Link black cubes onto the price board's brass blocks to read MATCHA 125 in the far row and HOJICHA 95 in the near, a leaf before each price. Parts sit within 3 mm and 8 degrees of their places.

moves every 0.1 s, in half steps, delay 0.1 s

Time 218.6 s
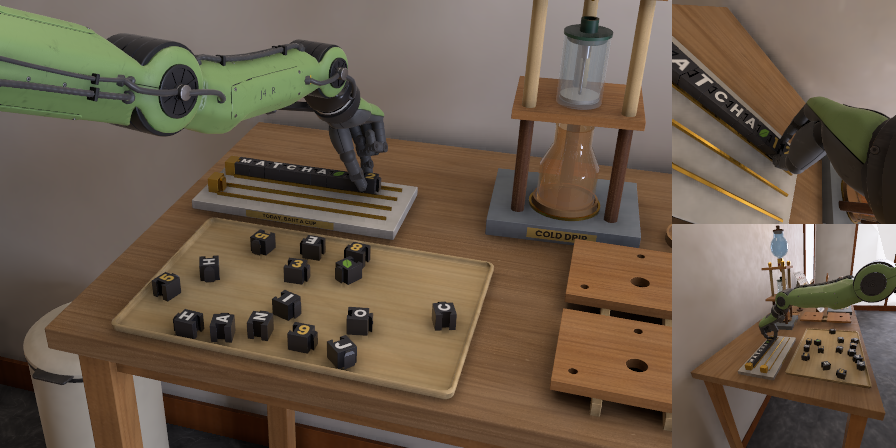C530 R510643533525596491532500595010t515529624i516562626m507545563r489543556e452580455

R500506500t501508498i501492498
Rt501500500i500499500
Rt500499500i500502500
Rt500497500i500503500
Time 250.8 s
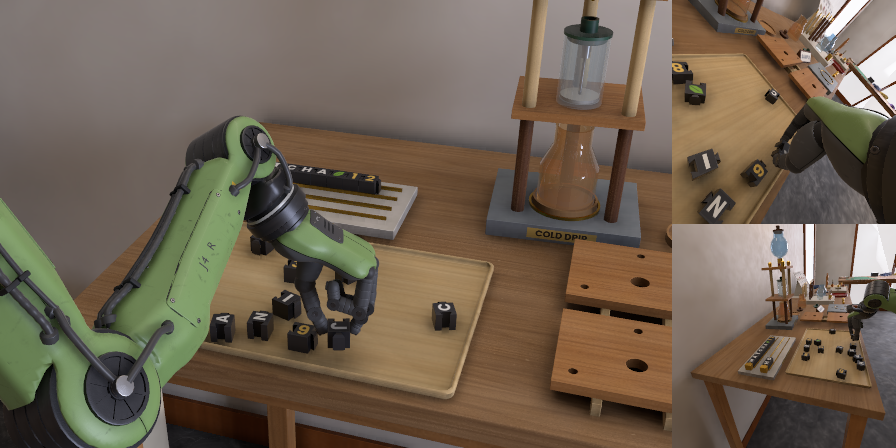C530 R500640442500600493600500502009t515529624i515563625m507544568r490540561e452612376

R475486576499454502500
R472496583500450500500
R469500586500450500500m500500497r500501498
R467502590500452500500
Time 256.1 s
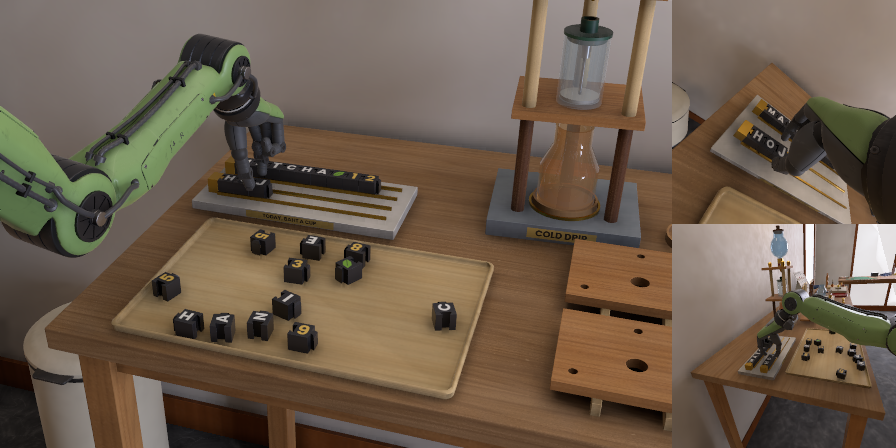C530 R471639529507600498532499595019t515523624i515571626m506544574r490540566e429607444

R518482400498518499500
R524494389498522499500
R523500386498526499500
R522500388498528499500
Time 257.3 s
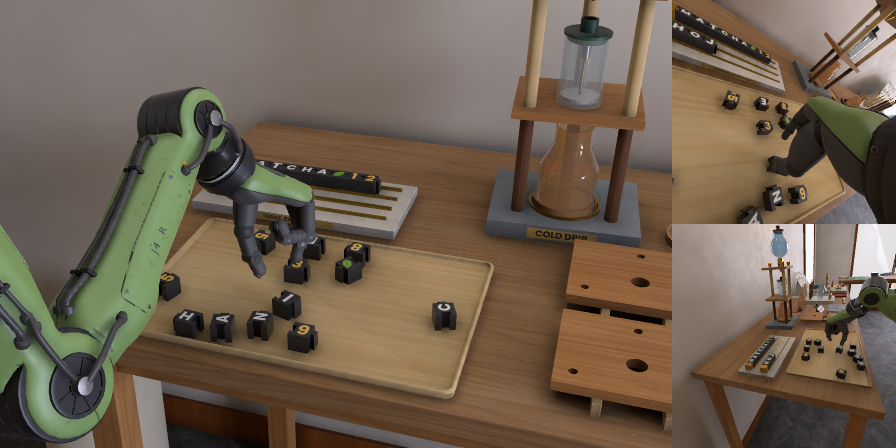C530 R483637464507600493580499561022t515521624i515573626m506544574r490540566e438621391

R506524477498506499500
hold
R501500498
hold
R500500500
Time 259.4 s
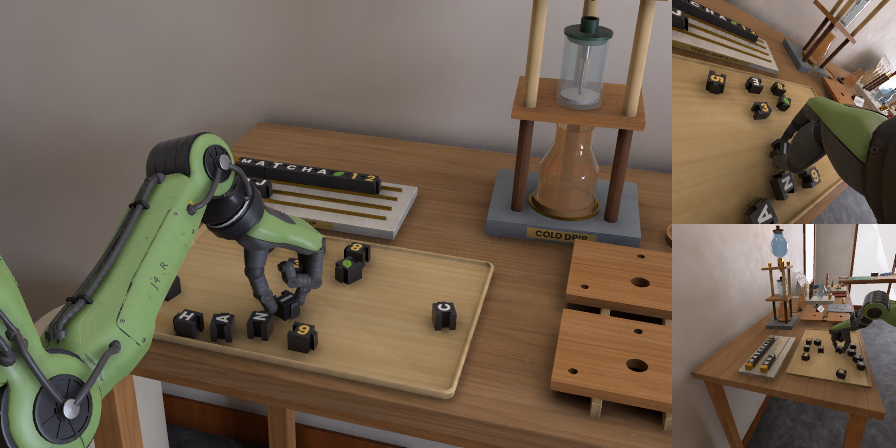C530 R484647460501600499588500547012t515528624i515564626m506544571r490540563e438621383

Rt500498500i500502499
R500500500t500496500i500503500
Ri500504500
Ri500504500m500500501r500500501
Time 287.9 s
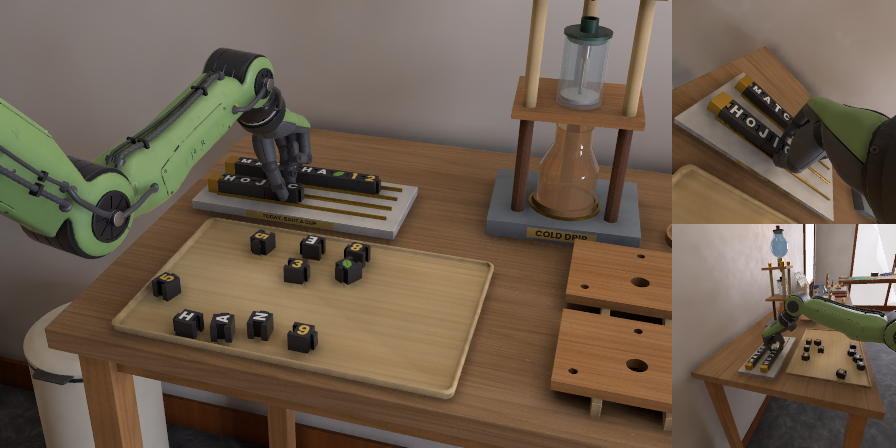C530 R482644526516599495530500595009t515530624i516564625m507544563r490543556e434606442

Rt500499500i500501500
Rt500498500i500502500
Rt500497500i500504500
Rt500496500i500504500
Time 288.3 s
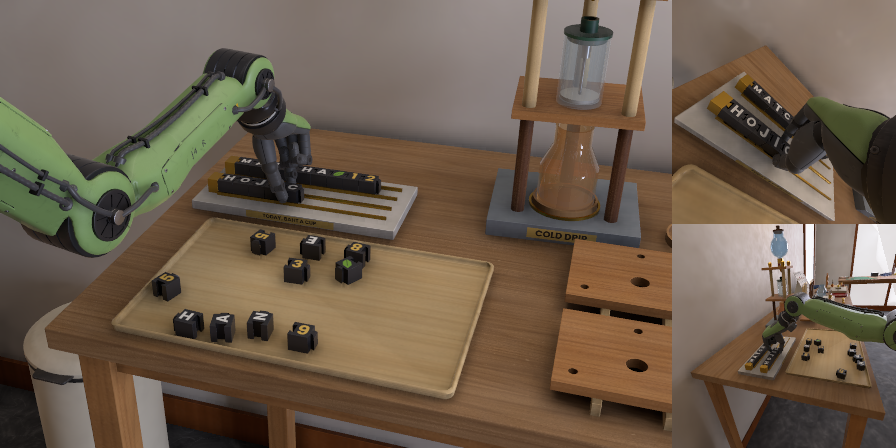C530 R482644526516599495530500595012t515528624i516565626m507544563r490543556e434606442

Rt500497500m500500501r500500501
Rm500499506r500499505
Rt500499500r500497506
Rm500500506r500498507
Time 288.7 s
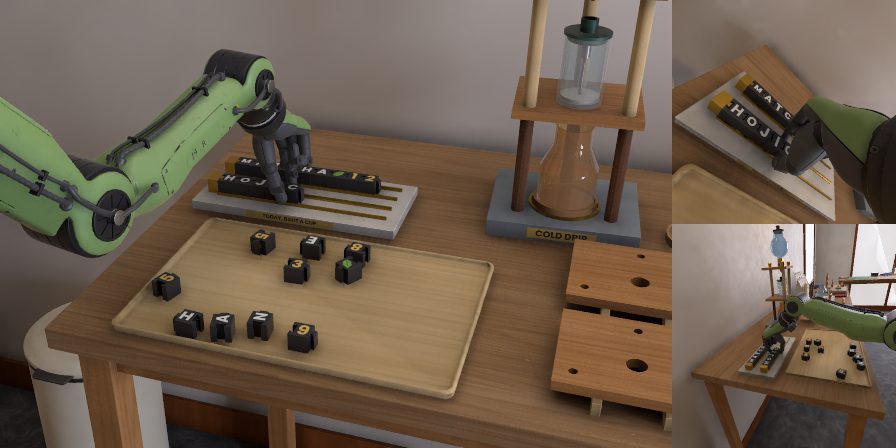C530 R482644526516599495530500595017t515525624i516569626m507544564r490542557e434606442

Rm499500506r500499505
Ri499500500r500500504
Rm500500502
Rm500500502
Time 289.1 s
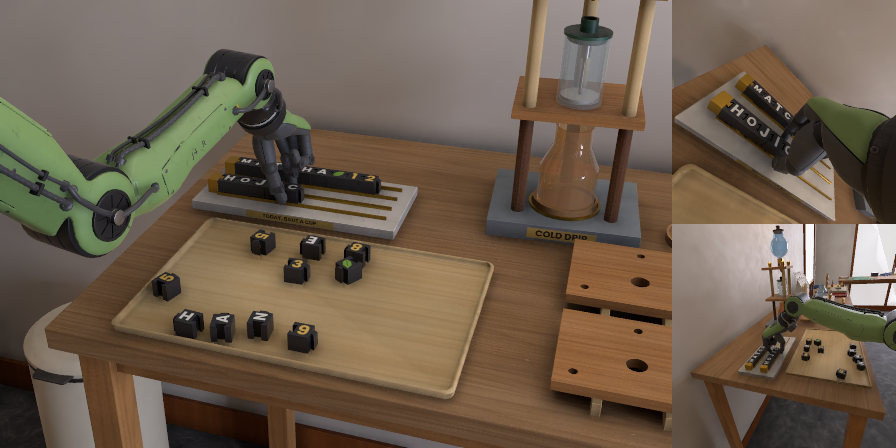C530 R482644526516599495530500595017t515524624i516570626m506543572r490540565e434606442

hold
R498492499
R498470499
R494456481500500500500t500498500i500501500
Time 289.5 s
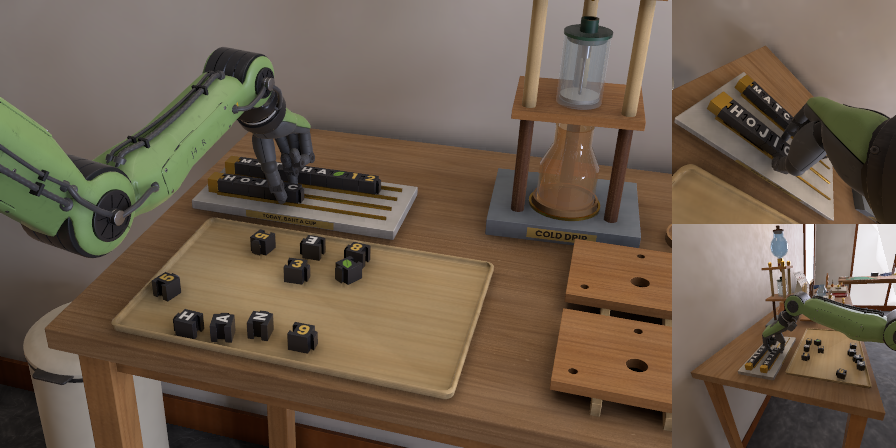C530 R482643526516599495530500595017t515524624i515570626m506543574r490540566e434606442

R482460443500502497500
R469474406
R463488387498504496500
R463498381498504496500
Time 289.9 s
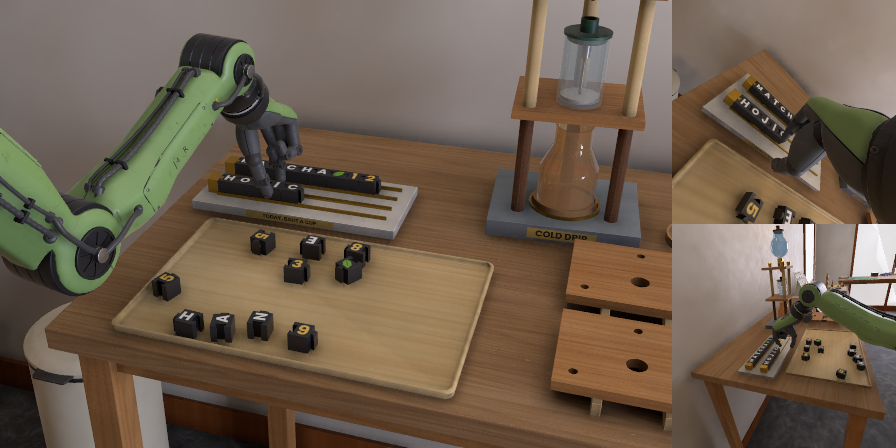C530 R477635512518598495531500595020t515522624i515571626m506543574r490540566e431613434

R461502380498506496500
R461502380497506498500
R462500379497508498500
R462500379498508496500
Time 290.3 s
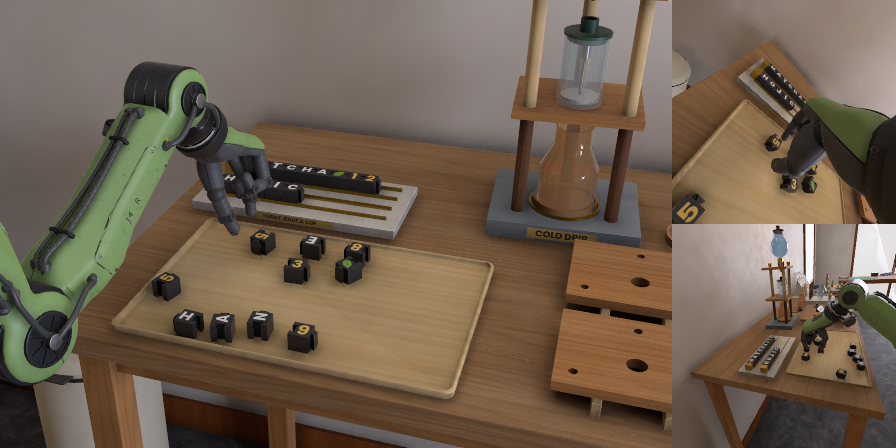C530 R468635487520598493535499594020t515522624i515571626m506543574r490540566e425623413

R464502380498508496500
R465504385497508498500
R466510396497506498500
R472518416497504498500
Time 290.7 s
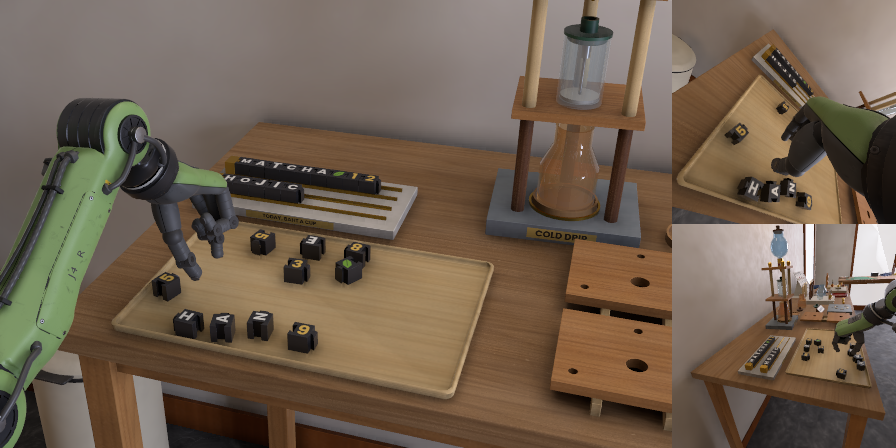C530 R460636462523597491540499592020t515522624i515571626m506543574r490540566e420626388

R481528441
R489530465498498499500
R496518485
R500506497
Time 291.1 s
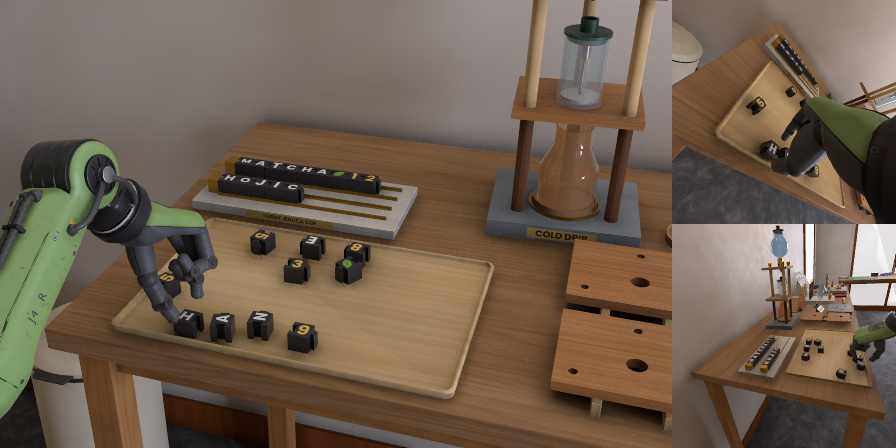C530 R457641450524597490540500592020t515522624i515571626m506543574r490540566e416623369

hold
hold
R502512504
R503526507499498502500
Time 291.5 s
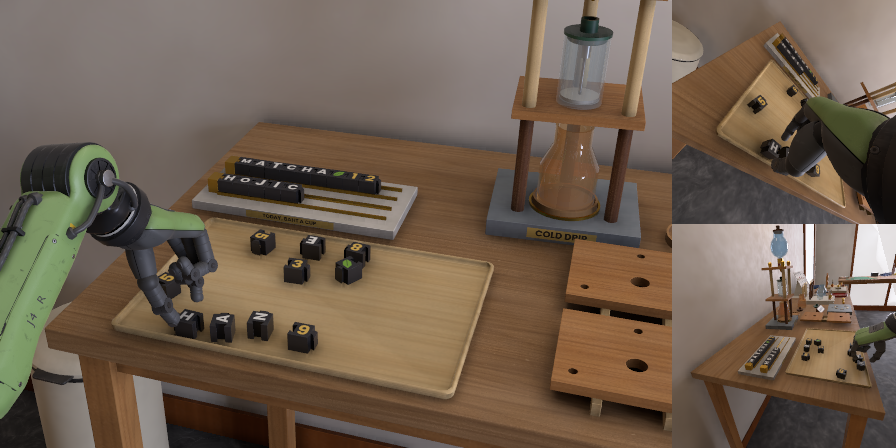C530 R457641450524597490540500592020t515522624i515571626m506543574r490540566e416623369

R501528506
R500522503500498500500t500504500i500494499
R500514500t500505500i500493499
Rt500505500i500494500
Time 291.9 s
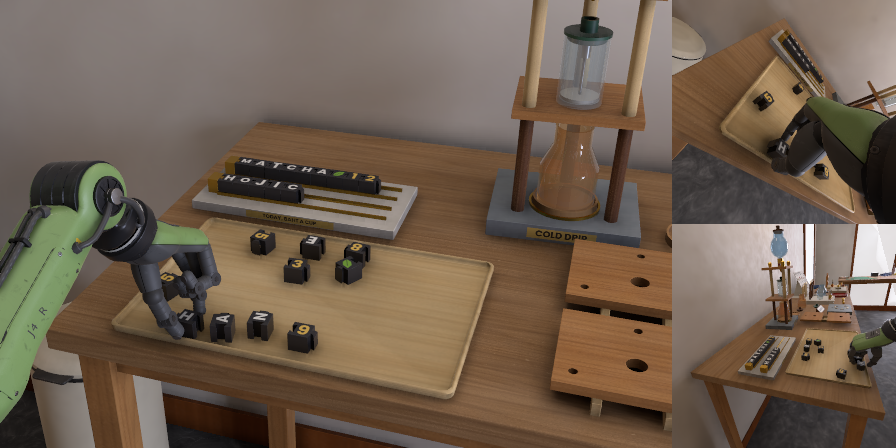C530 R457647451524597490539500592017t515524624i515568625m506543574r490540566e415623368

Rt500504500i500496500
Rt500504500i500496500
Rt500499500
Rt501503499i501495499m500500499r500500499
Rm500500497r500500498
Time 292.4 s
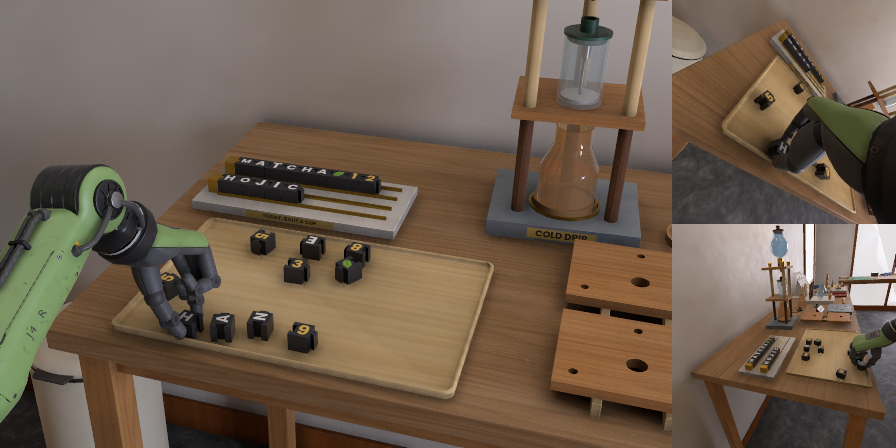C530 R457647451524597490539500592012t515527625i515564626m506543574r490540566e414623368

R500496500t501506499r500500497
R500480500500502500500t500506499i500496499m500500497r500500497
R503462507m500500497
R510462534t500505499r500501498
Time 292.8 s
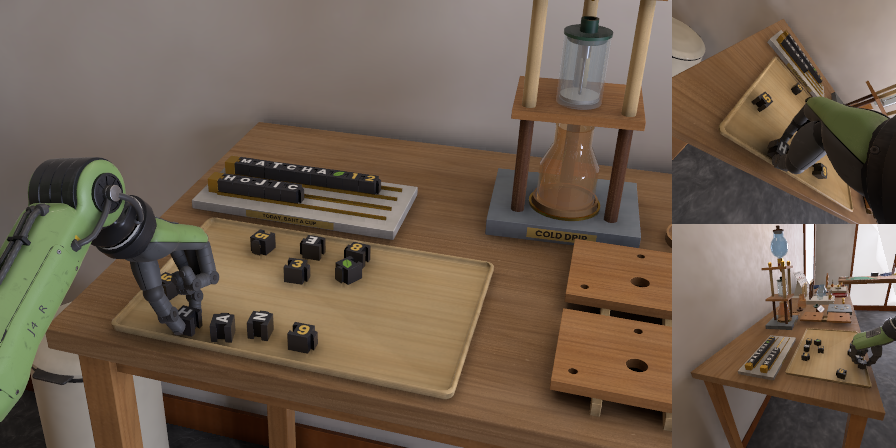C530 R457644451523597490540500592011t515528624i515563625m506543571r490540562e415623368

R516476559500496500500
R517502562500494500500
R513524547500494500500
R508534523500494500500
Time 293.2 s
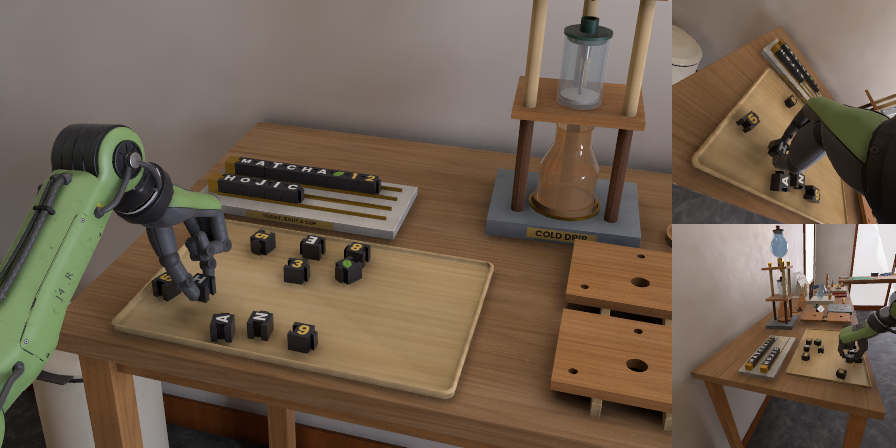C530 R460642462524597490537500593011t515528624i515563625m506543569r490541561e417626382

R503532507500494497500
R496522499498482489500
R494510498495468479500
R492504497495458469500
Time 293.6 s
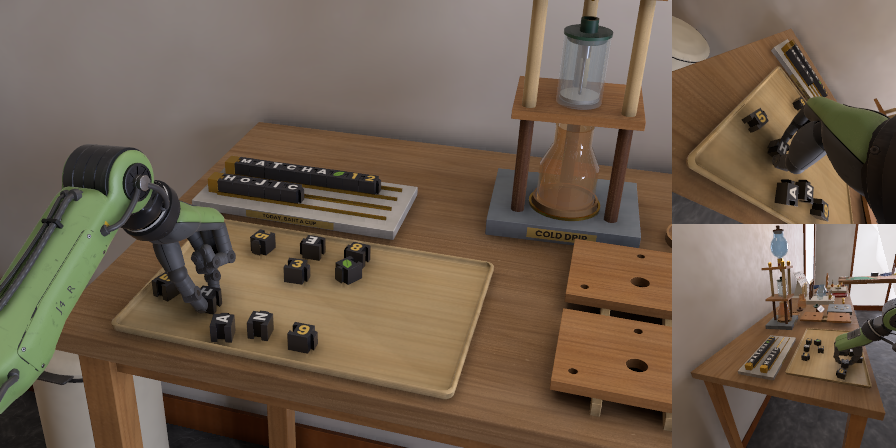C530 R461647464530595492527500596011t515528624i515563625m506543569r490541561e415626382

R492504497494454464500
R494506495497460463500
R495506496500470470500t500503499i501497499m500500499
R496504499500482483500t500501500i500499500m500500499
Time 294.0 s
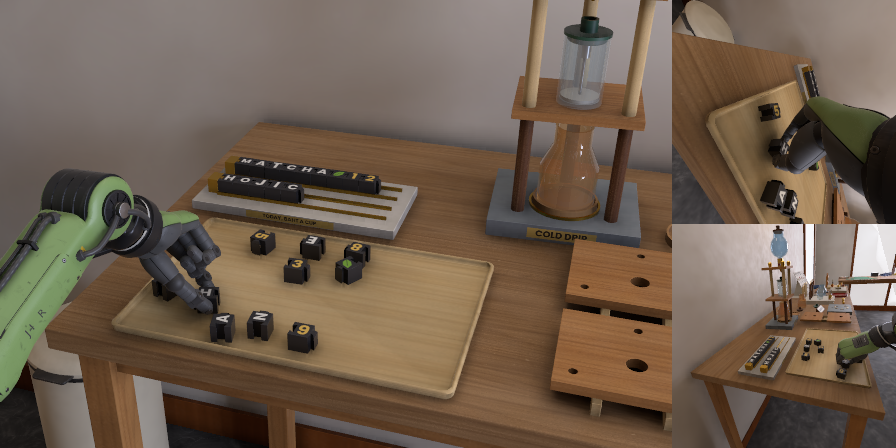C530 R461647463554584502497500600011t515528624i515563625m506543569r490541561e409626376

R499502502t500499500i500501500m500500501
Rt500498500i499502500m500500501
Rt501497500i500503500
Rt501497500i500503500
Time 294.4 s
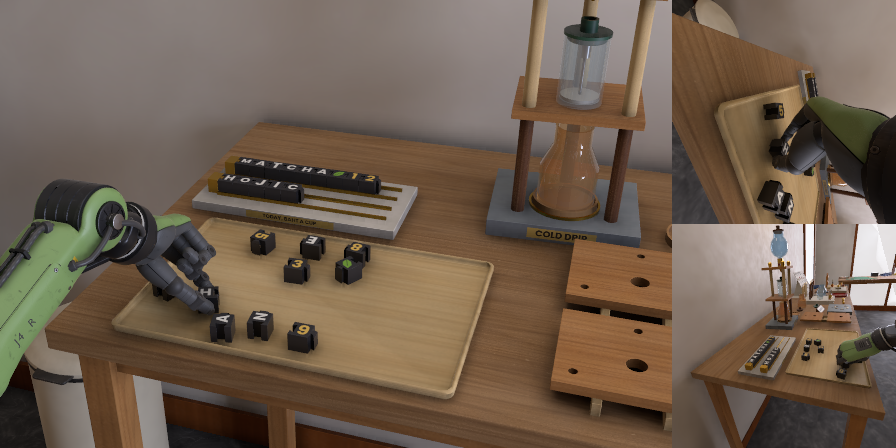C530 R460648464558581504492501600013t515526624i515565626m506543569r490541561e407625374

Rt500499500i500504500m500500501r500500501
Rm500500502r500499503
R500500500500502503500t500498500i500504500r500499504
R502498501501516516500t500494500i500507500m500500502
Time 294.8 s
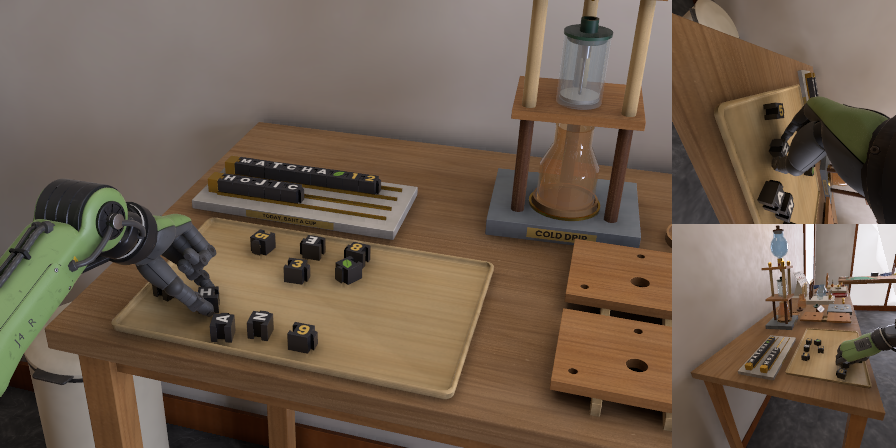C530 R460648464558581504492500600017t515524624i515569626m506543571r490541563e407625374

R505496504501534533500m500500502r500500502
R509494504505554548500m500500502
R509494504510568554500m500500502r500500501
R509496501517576552500
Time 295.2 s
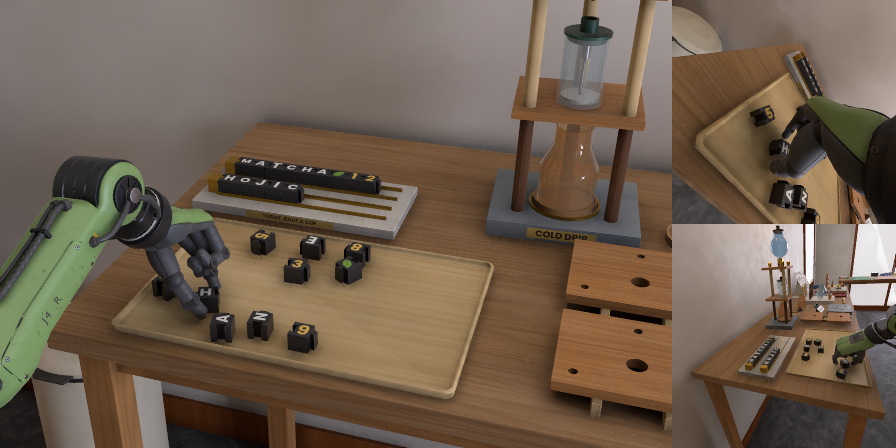C530 R461647464534594493522499597026t515519624i515575626m506543573r490540565e412626380

R510496497525582548500
R507498493531582542500
R506498492538580540500i500499500
R503500492544572535500
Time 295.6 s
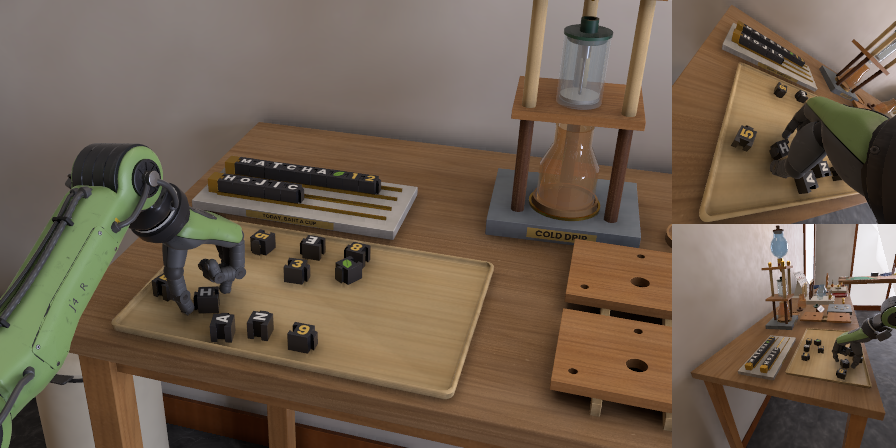C530 R461647463497600504574500568026t515518624i515575626m506543574r490540566e419626381

R503502490550564529500
R501502488548548522500t500501500
R500502490540532517500
R501500496526516509500
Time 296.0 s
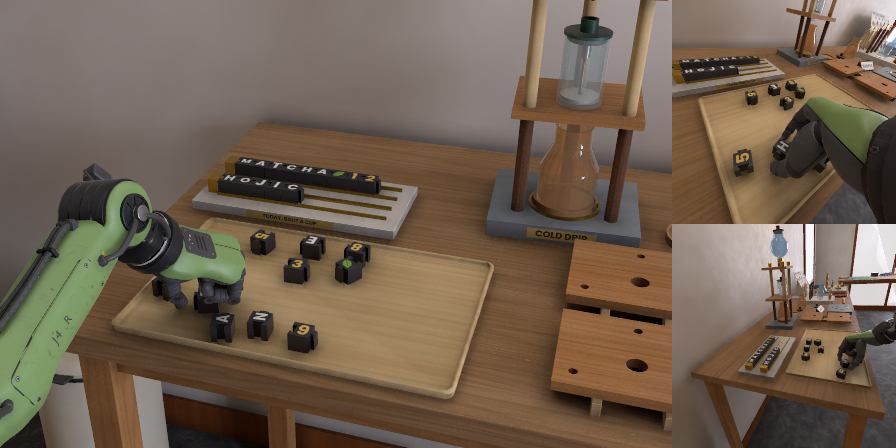C530 R461647463486590541595500532025t515519624i515575626m506543574r490540566e419623369

R500500500
hold
hold
R501500498
Rt500504500i500495500
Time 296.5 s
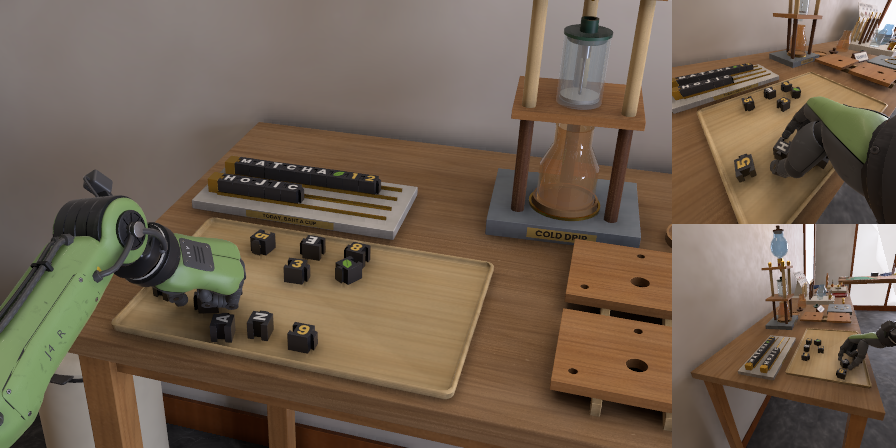C530 R461647463486587548596500528025t515519624i515575626m506543574r490540566e419621364

Rt500505500i500494500
hold
Rt500504500i500494500
Rt500504500i500494500
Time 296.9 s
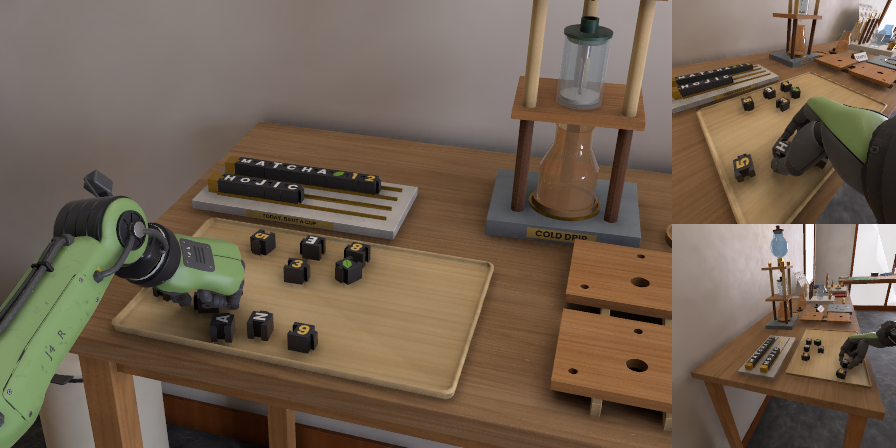C530 R461647463486587548596500528018t515523624i515570626m506543574r490540566e419621363

Ri500494500
Rt500502499i500497499
Rt500504499i500495498m500500498r500500498
R500500500496500499500t500507499i501494498m500500497r500500497
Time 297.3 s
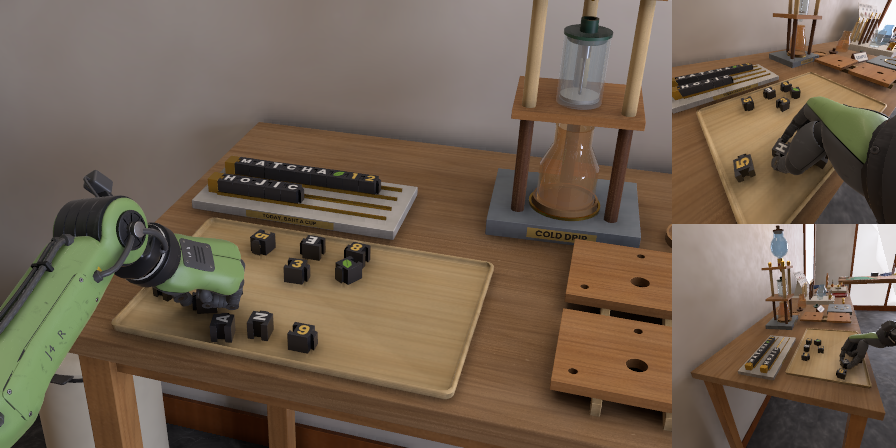C530 R461647463486587548596500528016t515524625i515566626m506543574r490540566e419621363

R499500502482490494500
R500498507467476488500t500506499m500500497r500500497
R497498510457462481500
R497500510455450477500
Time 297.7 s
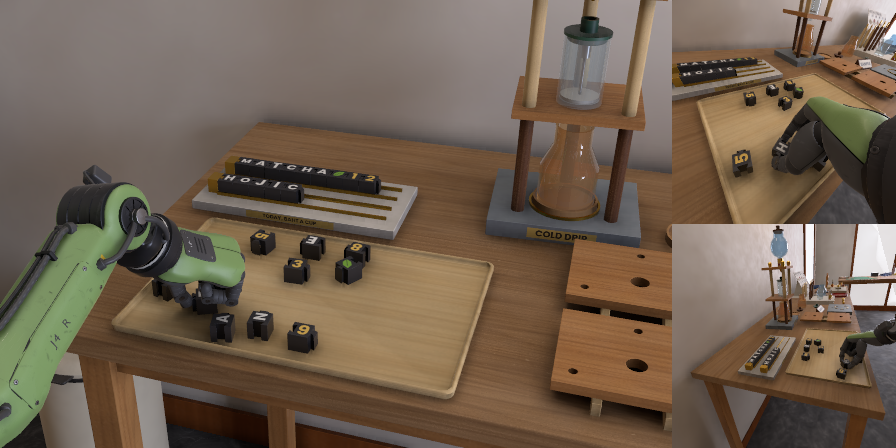C530 R461647463487593535593500536015t515525625i515566625m507543571r490540563e419623369

R496500509458442472500
R495502506464436471500m500500499r500501499
R494502505469436468500
R493502503475436467500
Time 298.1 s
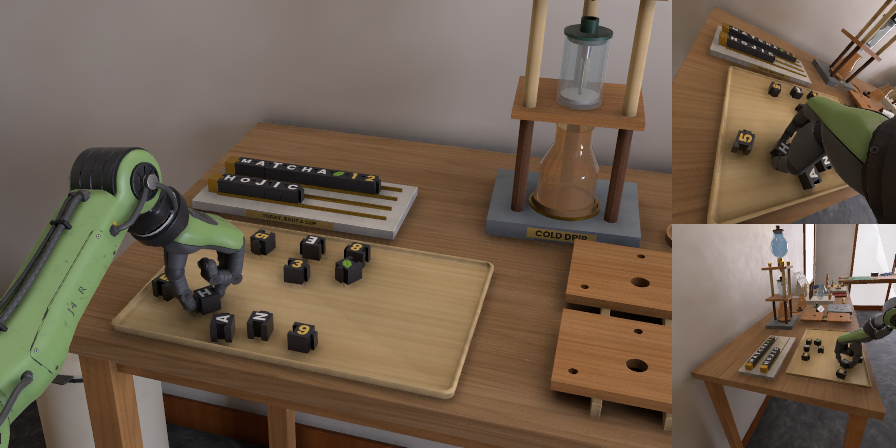C530 R461647463499600502571499570015t515525624i516566625m507544569r490540561e419625381

R493504503479434465500
R492506501482434460500
R491506499487438456500
R490506497492444457500
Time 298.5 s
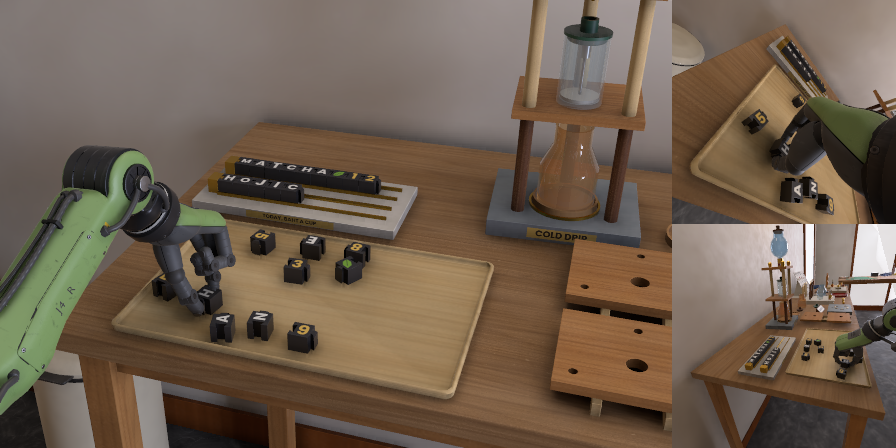C530 R460648463528596492530500595015t515525624i515566625m507544569r490541561e414626381

R491506496495452459500
R492506497499464464500t501504499i500496499
R497504498501480478500t500501500i500499500
Rt500499500i500501500
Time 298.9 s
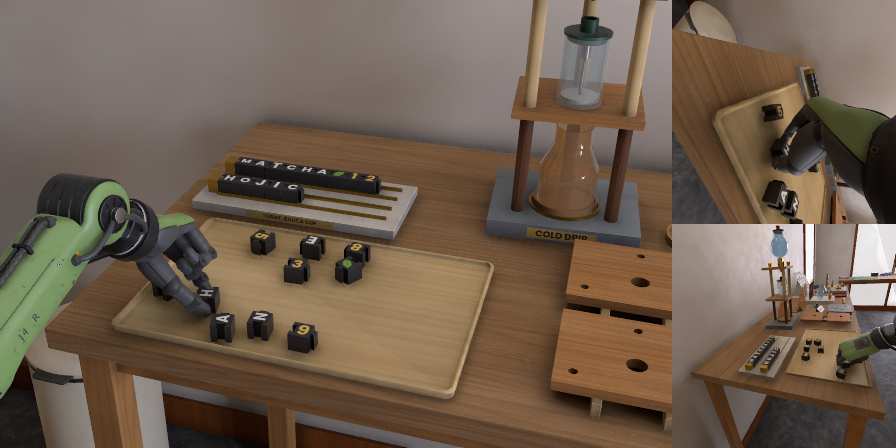C530 R460648463556583503495500600015t515525624i515566625m507544569r490541561e407625375

Rt500498500i500502500
Rt500497500i500503500
hold
Rt500499500i500503500m500500502r500500502
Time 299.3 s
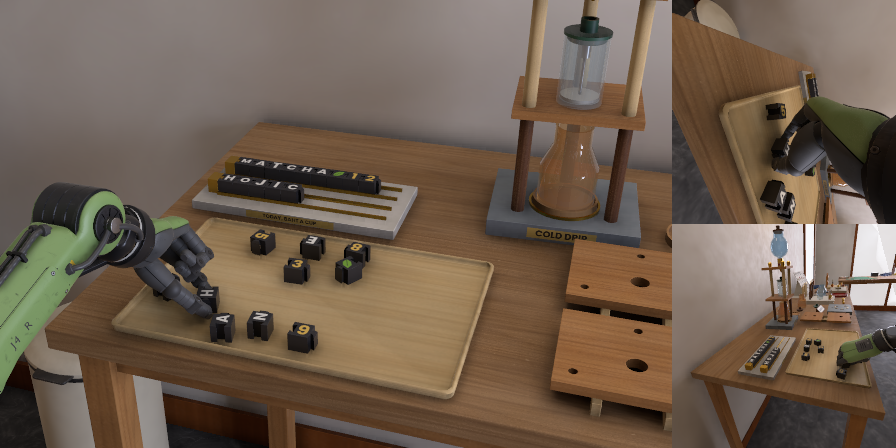C530 R460648463559581505492500600019t515522624i515568625m507544569r490541561e406625373

Rr500499503
R500500500500502503500t500498500i500504500m500500502r500499504
R503498502500518517500t500496500i500505500m500500502r500499503
R506494505501536536500m500500503r500500502
R508494506505556548500
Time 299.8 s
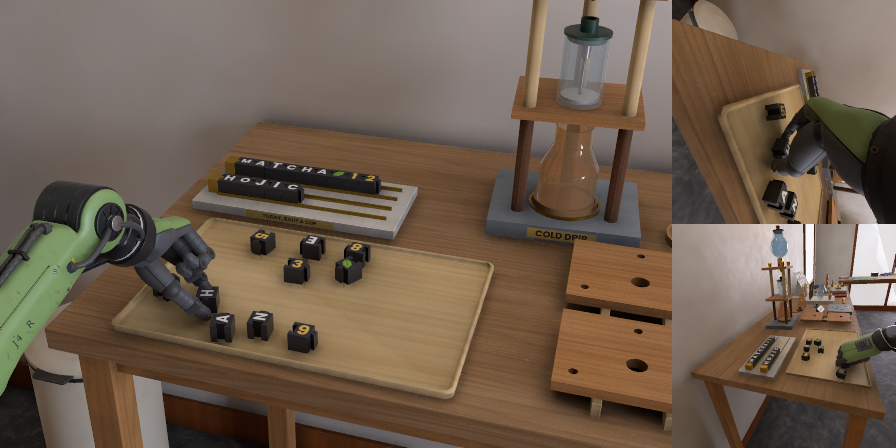C530 R460648463554584502497500600023t515520624i515573625m507543571r490540564e407625375

R509494504510570554500r500500501
R510496503518580553500m500500501
R510496500526584549500
R508498496533584544500
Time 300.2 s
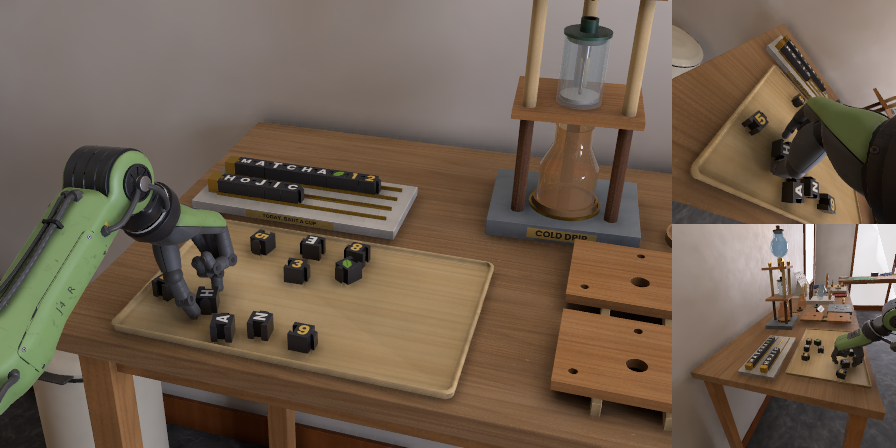C530 R460648464517598492544499590026t515518624i515575625m507543574r490540566e416626382

R507498493541580539500t501503500i500497500
R504500491549574535500t501505500i500496500m500500499r500500499
R504500488554564532500t501503500i500497500m499500500r500500501
R503502490551548525500t500504499i500496499r500500499
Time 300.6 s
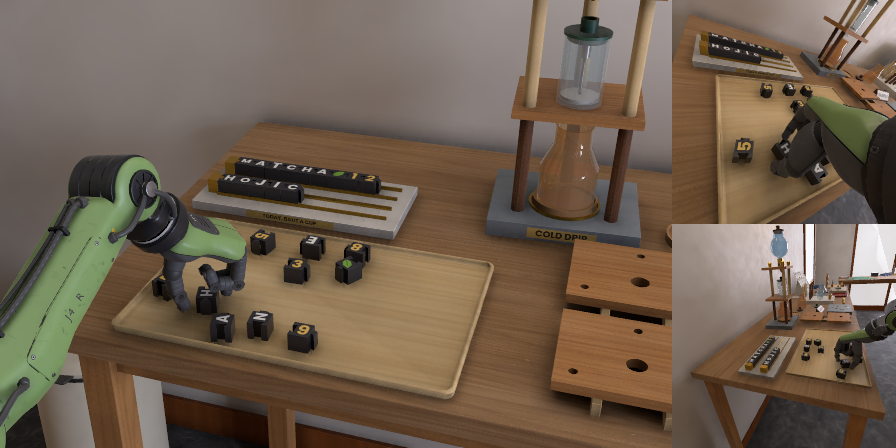C530 R461647464489597521587499549023t515520624i515573625m507543574r490540566e419624375

R503502492544530517500t499500500i499500500m500500501r500500501
R501500496526514509500t500499500i500501500
R500500500510504503500
Rt500499500
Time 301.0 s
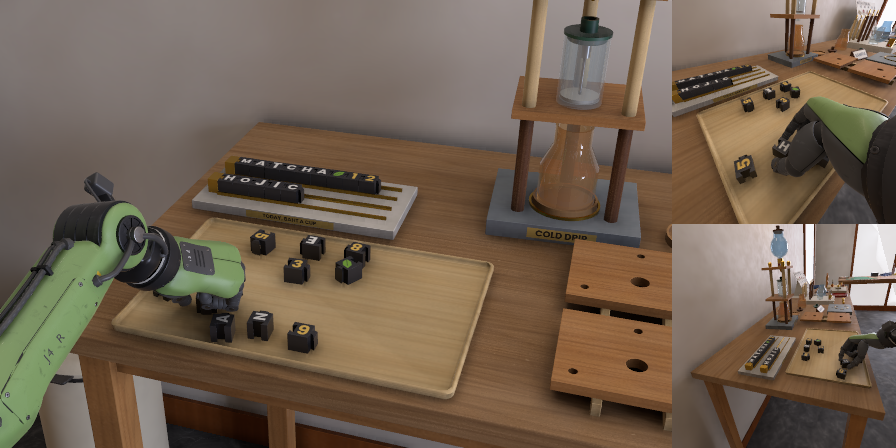C530 R461647463486584552597500526020t515522624i515572625m506543574r490540566e418621362

R500500500
R501500498497500500500
R501500498494498498500
R503498500490498497500t500504500i500496500
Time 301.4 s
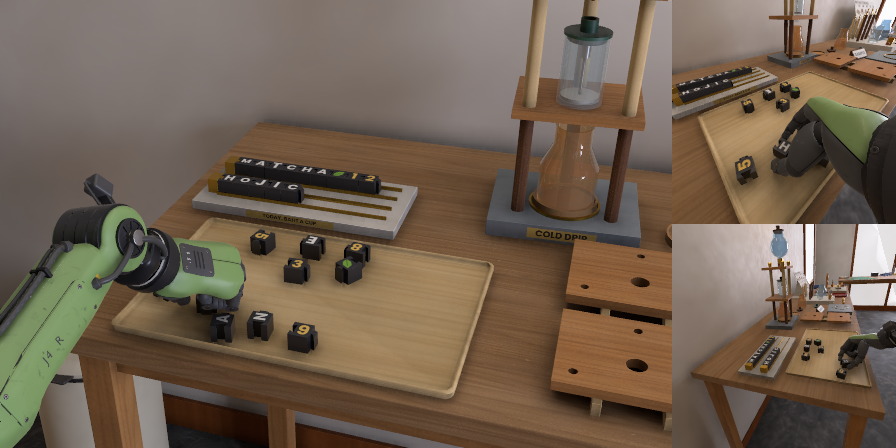C530 R461647463486584552597500526022t515521624i515572625m506543574r490540566e419620362

R501498498t500505500
Ri500496500
Rt500504500i500495500
Rt500503500
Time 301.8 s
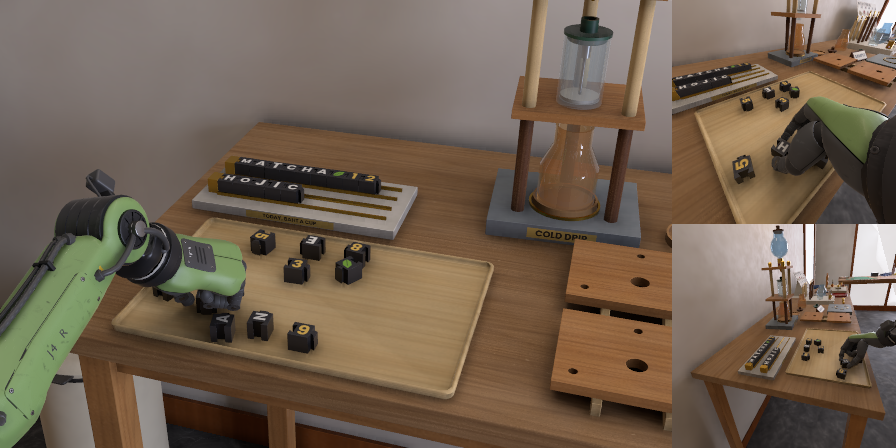C530 R461647463486587548596501527016t515525624i516569625m506543574r490540566e419621364

Rt500503500i500495500
Rt500504500i500495500
Rt500503499i500496499m500500499r500500499
R500500500497498498500t500503499m500500497r500500497
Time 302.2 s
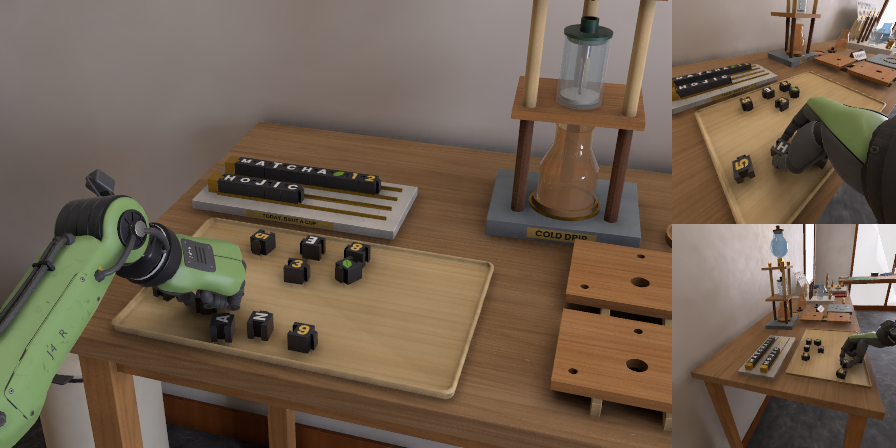C530 R461647463486586548596500527012t515528624i515565626m506543574r490540566e419621364

R499500504479486492500t500506499i500494499
R500498510462472485500m500500497r500500497
R499498512454458479500m500500497r500500497
R497500510452444475500
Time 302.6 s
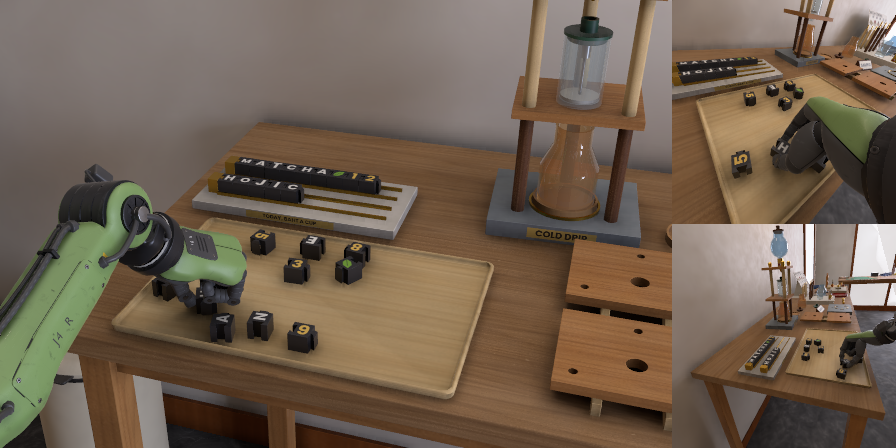C530 R461647463487593534593499536011t515528624i515564626m507543571r490540563e420623370

R496502509457436471500
R494504508464432469500
R492504504470430466500
R493504503474432464500
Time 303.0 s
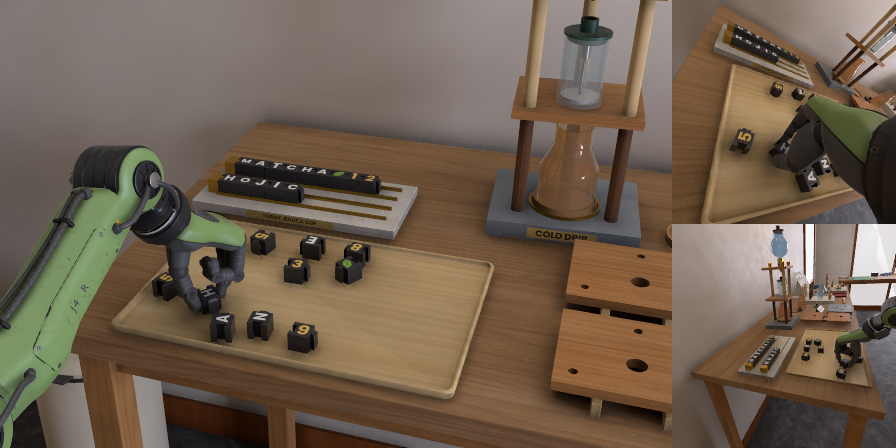C530 R461647463501600500568499573011t515528625i515564626m507544569r490540561e419625381

R492504501482442467500
R493504500488454472500t500504499i501496499m500500499r500501500
R496502499493474483500t500501500i500499500
Rt500499500i500501500m500500501r500499500
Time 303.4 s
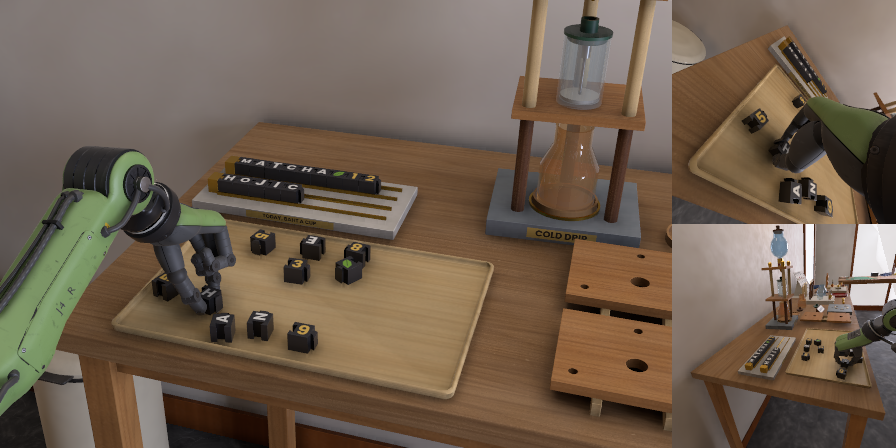C530 R461648463528596491531500595011t515528625i515564626m507544569r490540561e415626382

Rt500498500i499502500m500500501r500499500
R499502502500500500500t500497500i499503500
Rt500496500i500504500
R500500500t500498500i500504500m500500501r500500501
